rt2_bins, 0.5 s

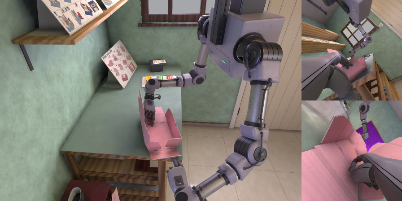R 417 -152 798, 36 27 -89, -7 96 26, 0, tips 33 78 94, 27 111 121, 5 40 64, -11 38 58, -27 36 54. L 358 284 847, -3 -72 -70, 3 70 -72, 93, tips 15 7 124, 25 -100 126, 5 -101 126, -11 -40 65, -27 -37 59. Base. Camera 553 811 1653, -13 -80 -58, -98 19 -4

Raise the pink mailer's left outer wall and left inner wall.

0 128 128 128 128 128 128 255 128 128 128 128 128 128 128 128 128 128 128 128 128 128 128 126 83 159 111 129 127 87 129 107 130 128 137 130 128 138 128 128 128 125 128 128 125 128 128 128
